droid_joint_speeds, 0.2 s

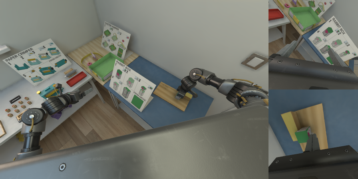R joints 32 52 -55 80 -69 -35 60, 426 -477 862, 2 -12 -99, -66 74 -10, 0. L joints 4 26 0 109 -55 -32 -113, 538 251 1024, 68 -46 -56, -31 -88 35, 110. Torso joints 946. Camera 117 -14 1626, 51 -11 -85, -21 -98 0

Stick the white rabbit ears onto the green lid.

[0.08, 0.15, 0.07, 0.35, -0.28, 0.12, 0.33, 1.00, 0.00, 0.00, 0.00, 0.00, 0.00, 0.00, 0.00, 0.00, -0.001]
